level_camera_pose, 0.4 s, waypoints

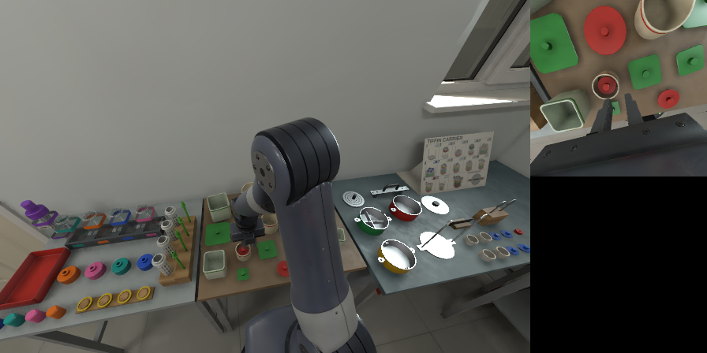R -59 665 361, 0 100 0, 97 0 23, 25. Base. Camera 769, 0 67 74, 100 0 0
R485666340500600500597500523025 B500500500

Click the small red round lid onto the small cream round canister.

R517679329500600500598500518025
